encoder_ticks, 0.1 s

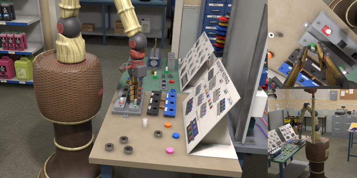R joints 23 9 38 104 0 29 -73, 461 -179 896, 0 0 -100, -76 65 0, 30. Torso joints 243. Base. Camera 736 -1305 1498, -22 87 -43, 97 26 2
2307,2150,2481,3233,2053,2376,1220,30,243,0,0,2048

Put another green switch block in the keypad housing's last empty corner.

2268,2109,2467,3258,2053,2407,1259,30,243,0,0,2048
